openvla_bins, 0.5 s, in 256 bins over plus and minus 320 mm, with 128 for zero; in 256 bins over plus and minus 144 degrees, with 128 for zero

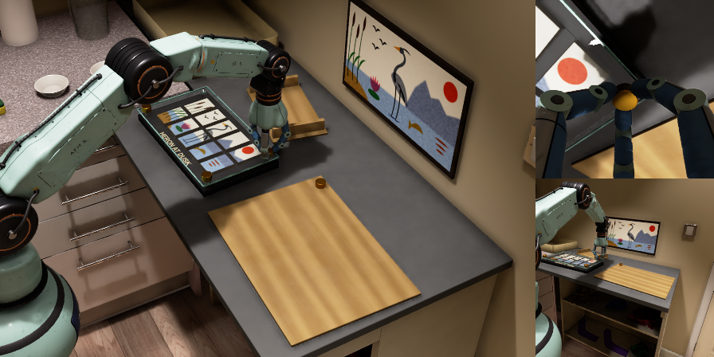R 0 -69 1826, -1 77 64, 77 41 -48, 18, tips 0 -17 146, 17 6 146, -15 7 146. Base. Camera 1171, 0 -77 -64

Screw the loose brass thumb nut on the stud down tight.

128 128 128 128 133 132 7 128 128 128 128 129 128 128 128 128 128 128 128
